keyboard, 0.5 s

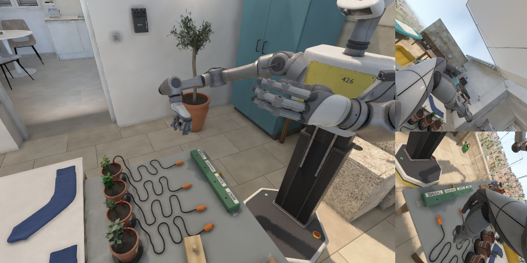R -81 591 829, -30 93 -20, 80 13 -59, 21, tips 15 25 122, 17 77 123, 6 47 80, -11 43 72. L 169 163 415, -71 -12 70, 68 15 72, 104, tips 9 10 133, 25 -112 135, 7 -113 135, -11 -113 131. Base. Camera 777, 1 58 82, 100 -2 0

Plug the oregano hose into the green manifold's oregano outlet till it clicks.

R> a16 f95 s34 i15 e21 l27 x1
